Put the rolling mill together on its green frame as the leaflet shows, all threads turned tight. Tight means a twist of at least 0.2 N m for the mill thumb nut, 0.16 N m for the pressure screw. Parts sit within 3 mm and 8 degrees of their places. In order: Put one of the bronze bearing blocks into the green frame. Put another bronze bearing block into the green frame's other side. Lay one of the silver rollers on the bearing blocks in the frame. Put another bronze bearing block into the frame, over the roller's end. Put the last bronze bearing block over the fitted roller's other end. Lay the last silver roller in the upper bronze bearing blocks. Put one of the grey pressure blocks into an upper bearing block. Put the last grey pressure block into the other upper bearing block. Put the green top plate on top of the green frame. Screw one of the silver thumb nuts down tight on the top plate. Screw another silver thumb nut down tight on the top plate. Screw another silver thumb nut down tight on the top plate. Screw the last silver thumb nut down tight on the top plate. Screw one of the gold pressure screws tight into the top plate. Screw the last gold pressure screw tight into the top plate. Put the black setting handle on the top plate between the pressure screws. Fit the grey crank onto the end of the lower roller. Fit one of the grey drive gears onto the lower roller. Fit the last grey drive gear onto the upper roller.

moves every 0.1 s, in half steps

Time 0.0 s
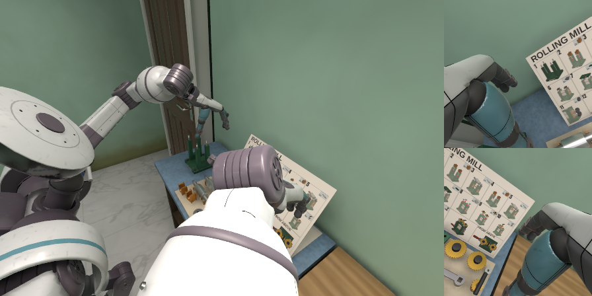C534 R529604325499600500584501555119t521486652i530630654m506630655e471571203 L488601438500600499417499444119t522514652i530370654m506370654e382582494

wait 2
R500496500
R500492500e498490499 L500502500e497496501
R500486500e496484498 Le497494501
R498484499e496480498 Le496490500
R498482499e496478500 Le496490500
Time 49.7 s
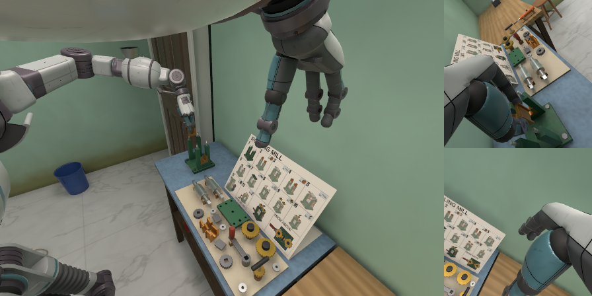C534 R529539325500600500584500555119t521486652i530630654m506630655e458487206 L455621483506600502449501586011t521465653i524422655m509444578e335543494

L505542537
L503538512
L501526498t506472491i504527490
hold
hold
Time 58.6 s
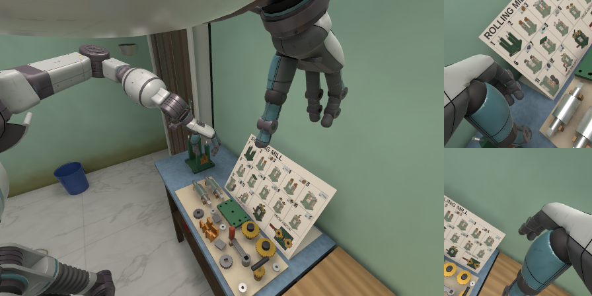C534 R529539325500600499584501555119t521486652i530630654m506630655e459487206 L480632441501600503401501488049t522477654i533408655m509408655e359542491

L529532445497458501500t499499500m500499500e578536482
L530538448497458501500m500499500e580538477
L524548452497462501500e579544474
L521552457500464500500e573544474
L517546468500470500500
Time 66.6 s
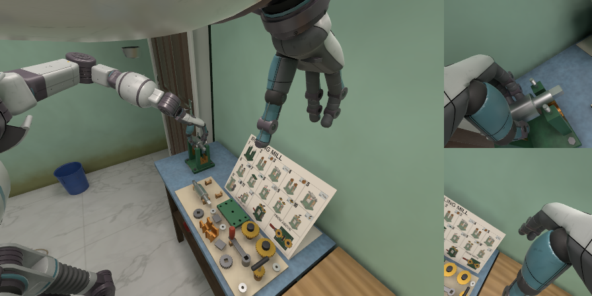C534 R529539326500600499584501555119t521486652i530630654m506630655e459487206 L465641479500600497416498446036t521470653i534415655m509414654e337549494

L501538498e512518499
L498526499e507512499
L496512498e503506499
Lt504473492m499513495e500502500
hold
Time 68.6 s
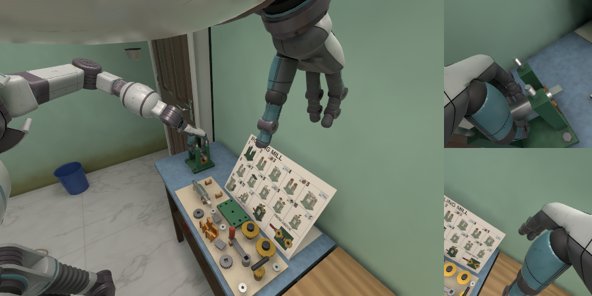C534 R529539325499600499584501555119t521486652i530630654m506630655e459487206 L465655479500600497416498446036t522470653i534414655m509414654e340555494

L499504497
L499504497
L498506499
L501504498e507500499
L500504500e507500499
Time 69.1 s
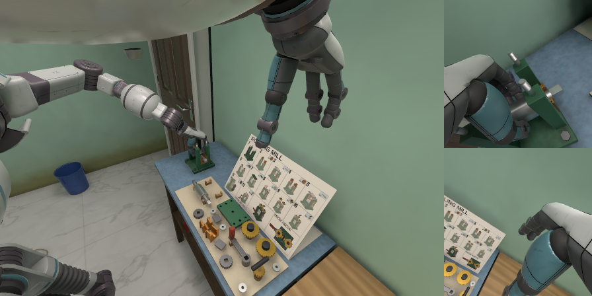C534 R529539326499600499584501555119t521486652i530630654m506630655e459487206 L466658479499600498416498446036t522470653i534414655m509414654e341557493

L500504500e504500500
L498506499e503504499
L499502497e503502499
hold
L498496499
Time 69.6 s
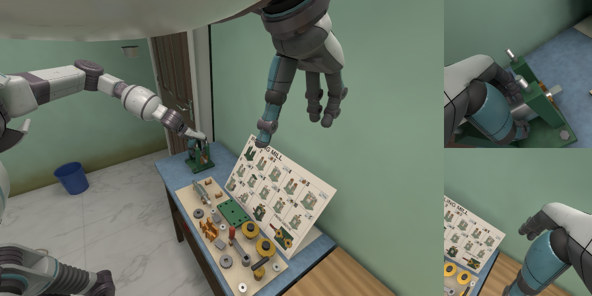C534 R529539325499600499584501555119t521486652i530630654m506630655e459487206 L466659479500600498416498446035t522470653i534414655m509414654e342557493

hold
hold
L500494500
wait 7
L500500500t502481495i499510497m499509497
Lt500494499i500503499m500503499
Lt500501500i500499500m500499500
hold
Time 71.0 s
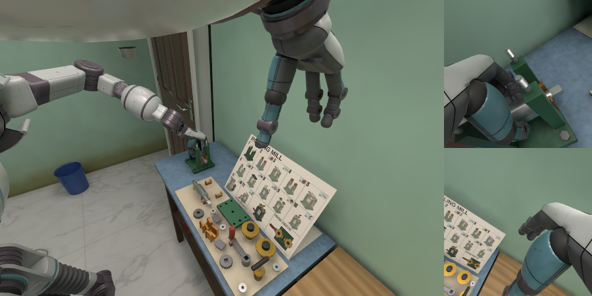C534 R529539325499600500584501555119t521486652i530630654m506630655e459487206 L466659479500600498416499446039t522472653i534413655m509413654e342557493

Li500499500m500499500
Lt500500499i500499500m500499500
Lt500503500i500497500m500497500
Lt500507500i500492500m500492500
Li500494500m500493500
Lt500504500m500497500
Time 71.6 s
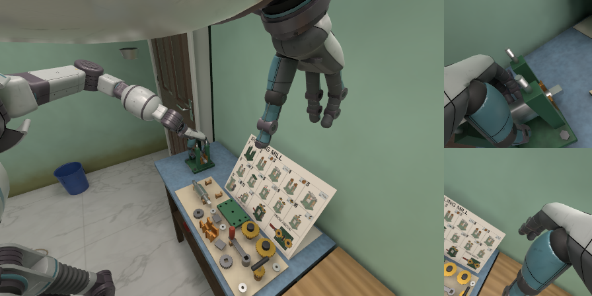C534 R529539325499600500584501555119t521486652i530630654m506630655e459487206 L466659479500600498416498446052t522478653i534406655m509406654e342557493

Lt500501500
L500498500
L500494500
L500478500
L500458500
L500436500
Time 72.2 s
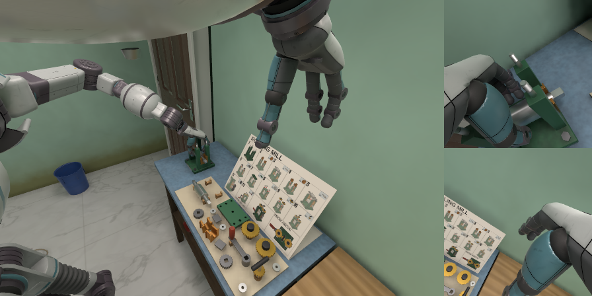C534 R529539325499600500584501555119t521486652i530630654m506630655e459487206 L466655479500600498416499446053t521479653i534406655m509406654e340556493

L498424499e484464502
L500416500e484458502
L501416503e484460502
L499422502e487468501
L499428502e487472501
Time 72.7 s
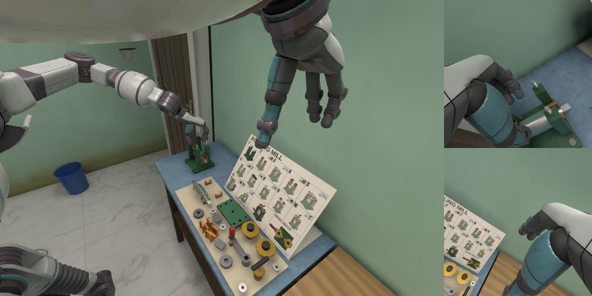C534 R529539325499600500584501555119t521486652i530630654m506630655e459487206 L465636479500600498416499446053t522479653i534406655m509406654e336547494

L502438501
L500458500
L500480500
hold
hold
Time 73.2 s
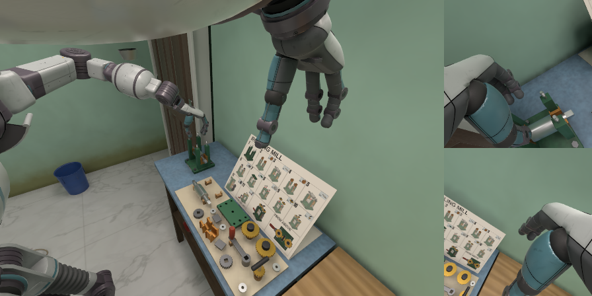C534 R529539325499600500584501555119t521486652i530630654m506630655e459487206 L465626479500600497416499446053t522479653i534406655m509406654e334544494

hold
hold
L499500502
L501500503
hold
hold
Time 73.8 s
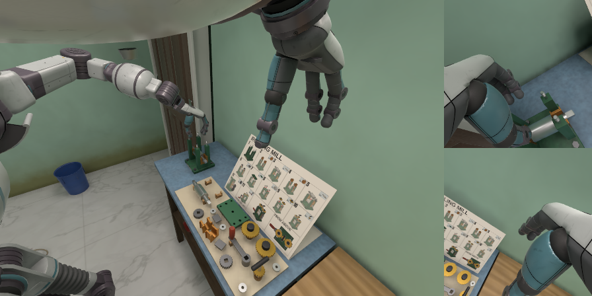C534 R529539325499600500584501555119t521486652i530630654m506630655e459487206 L465627479500600497416498446053t522479653i534406655m509406654e334544494

hold
hold
Lt500504501i498494501m499506497
Lt500515502i495483502m498525482
Lt500526501i492474500m498534463
Lt500528498i492477498m500531447
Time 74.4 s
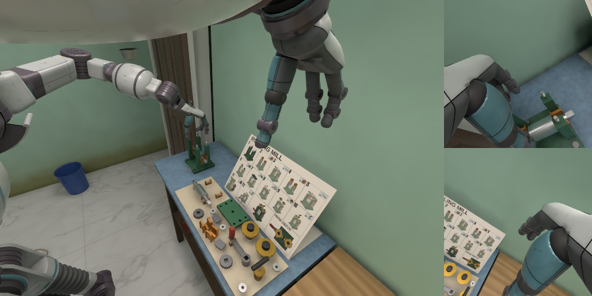C534 R529539325499600500584501555119t521486652i530630654m506630655e459487206 L465627479500600497416498446068t521499655i528384656m507437626e334544494

Lt500521497i493482496m501513463
Li495490497m501505481
Lm501501492
hold
L501500494t500498501i500502501m500500496
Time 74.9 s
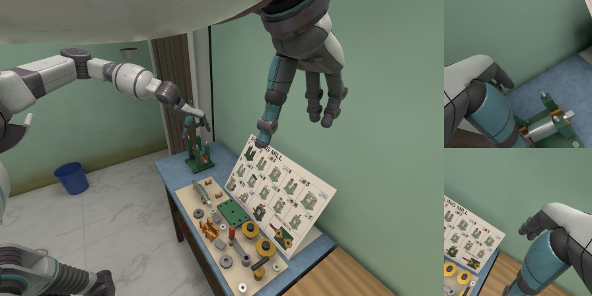C534 R529539325499600500584501555119t521486652i530630654m506630655e459487206 L465627479500600497416498446086t521514652i522370653m509446594e334544494

L505500474500498500500t500495502i500505502
L509500449t500491502i500508502
L516502420500496500500t500490501i500510501e545498498
L521504400500494500500t500489500i500510500e561496496
L523506390500494500500t500490500i500508499e573500493
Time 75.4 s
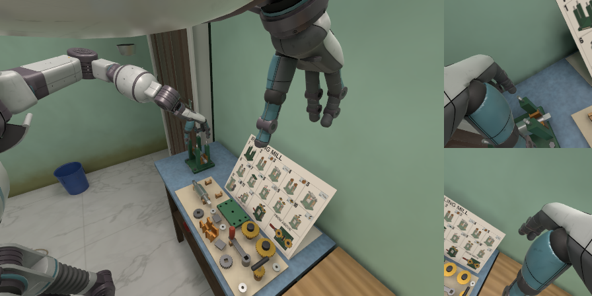C534 R529539325500600499584501555119t521486652i530630654m506630655e459487206 L469627462500600497418499443064t522500654i522385655m508446593e342544494

L523510390502494501500t500491499i500507499e580506492
L523510390502494501500t500491500i500508500e586508488
L524510388500494500500t500490500i500510500e590508485
L523508390500494500500t500489500i500511500e595508479
L521512389500494500500t500490500i500511500e599512474
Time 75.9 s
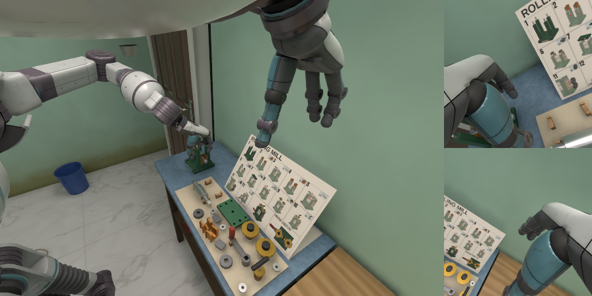C534 R529539325500600499584501555119t521486652i530630654m506630655e459487206 L474630435500600498421499439042t521485653i522400655m508446593e363546490

L521512389500494500500t500492500i500505500e602514469
L523512390500494500500t500498500i500504500e604514463
L523512390502494501500t500498500e605516455
L523512390502494501500i500504500e606518449
L523510390500494500500t501491499i501510499m500500497e604518444
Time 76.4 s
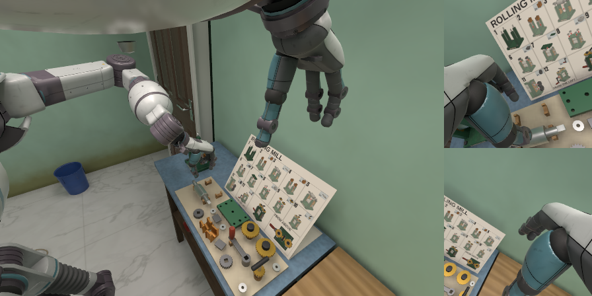C534 R529539325500600499584501555119t521486652i530630654m506630655e458486206 L480632407500600499424500434033t521479653i522406655m508446593e389549481

L521514389500494500500t500499500i500501500m501500500e604522439
L520514391500494500500i499498500m500500501e600524433
L522514392500494500500e596526427
L522520392500494500500t500501500e592530421
L521530395502494501500e587536418
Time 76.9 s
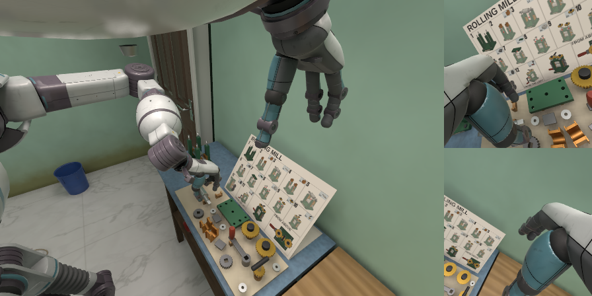C534 R529539325499600499584501555119t521486652i530630654m506630655e459486207 L486637380500600499428499430032t521478653i521406655m508446593e413556464

L518536405503494499500e574538422
L517538418e560538430
L513534438500498500500e543532447
L507524459500498500500e527522464
L502512481e512510483
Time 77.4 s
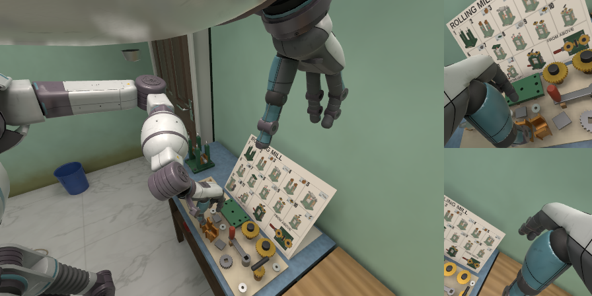C534 R529539325499600499584501555119t521486652i530630654m506630655e459487206 L489645364500600500431500428032t522478653i521406655m508446593e427564448

hold
hold
hold
L502504501
L501520498
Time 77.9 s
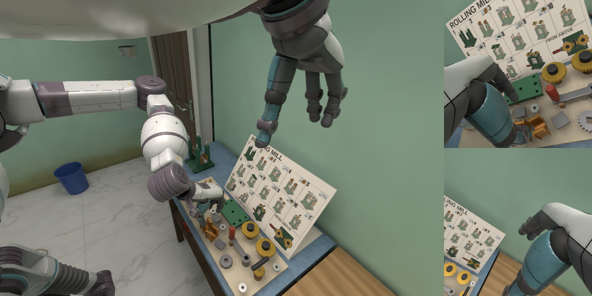C534 R529539325499600500584501555119t521486652i530630654m506630655e459487206 L489645364500600500430500428032t522478653i521406655m508446593e428564447

L499540497500498500500
L497560497e500536491
L498570499500498500500e500538489
L500568500e500536491
L498562499e499534493
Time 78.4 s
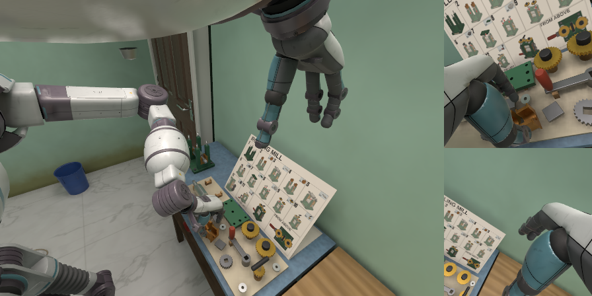C534 R529539325499600499584501555119t521486652i530630654m506630655e459487206 L489661363500600500431500427032t522478653i521406655m508446593e428573445

L501544498e498524495
L500532500e497518497
L500516500e498508499
hold
hold
hold
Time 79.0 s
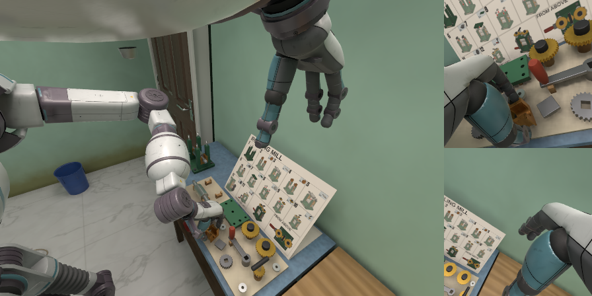C534 R529539325499600500584501555119t521486652i530630654m506630655e459487206 L489666363500600500431500427032t522478653i521406655m508446593e428577444

Lt500496500i501504500
Lt500495500i501505500
Lt500495500
Lt500496500i500505500
Lt500496500i500505500
Lt500496500i500505500
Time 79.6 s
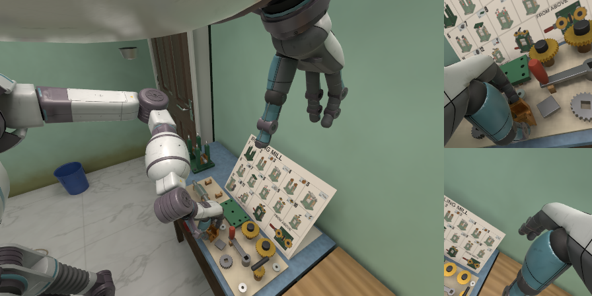C534 R529539325499600500584501555119t521486652i530630654m506630655e459487206 L489666363500600500431500427022t522472653i522413655m508446593e428577444

Lt499496500i500505500
Lt500496500i501505500
Lt500496500i500500499
Lt500495499i501506499m500500499
Lt501485496i502516496m500500496
Lt502475492i504526492
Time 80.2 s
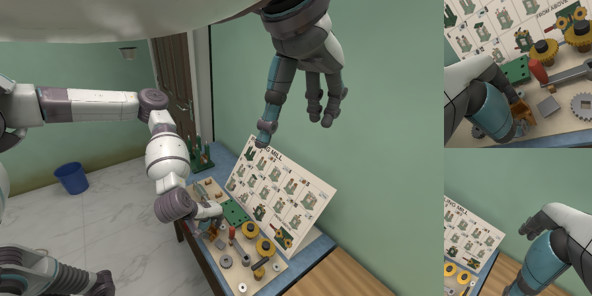C534 R529539325499600500584501555119t521486652i530630654m506630655e459487206 L489666363500600500431500427016t522467653i523417655m508446591e428577444

Lt502473492i504527491m500500496
Lt503473492i505528491m500500496
Lm500500496
Lm500500496
L500486500m500500496
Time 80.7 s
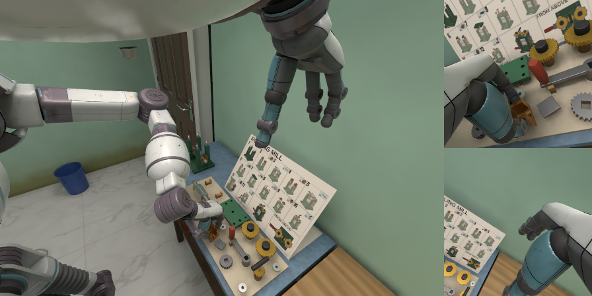C534 R529539325499600500584501555119t521486652i530630654m506630655e459487206 L489666363500600500431500427015t521467653i524418655m509445585e428577444

L500464500
L498438505t503472491m500500496e497464516
L488418517e490450528
L472426542e472450549
L453452571m500499498e448462571
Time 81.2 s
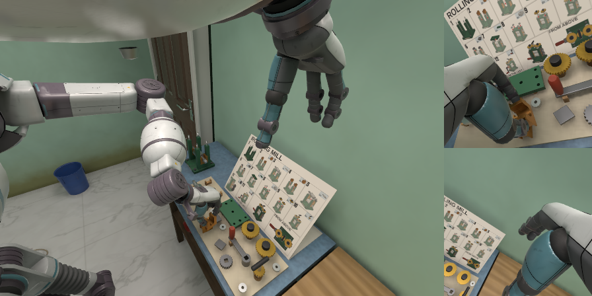C534 R529539325499600500584501555119t521486652i530630654m506630655e459487206 L485651368501600500431501427015t521467653i524418655m509445580e425568449

L437486592499500502500e428474584
L434500600e415480587
L434504600e408482584
L434508600e402484581
L432508599499502502500t505473492e398482577
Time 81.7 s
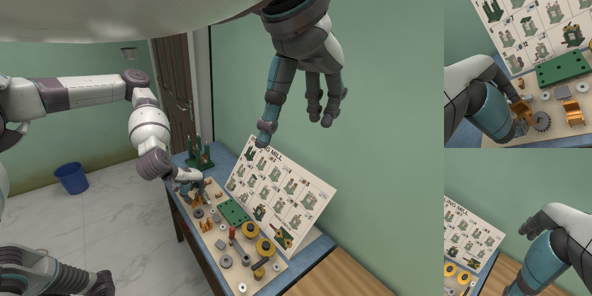C534 R529539325499600500584501555119t521486652i530630654m506630655e459487206 L469651393500600499431500427015t521467653i524418655m509444579e404563470

L434506598e393480573
L435516596e391486563
L439532591e394498551
L453550571e416512535
L470562543e453526516
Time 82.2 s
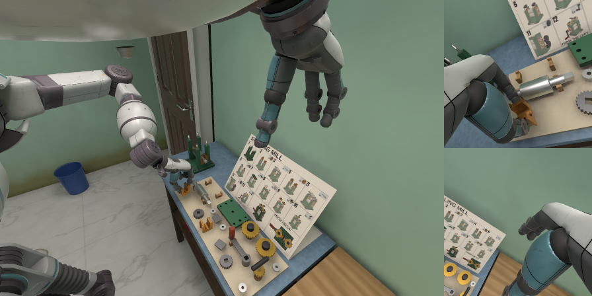C534 R529539326499600500584501555119t521486652i530630654m506630655e459487206 L454659414500600499431499428016t522467653i524418655m509444579e379562484

L487556518e483526503
L498540505e498522499
L500520500e502512496
L499508497e503506499
L498502499
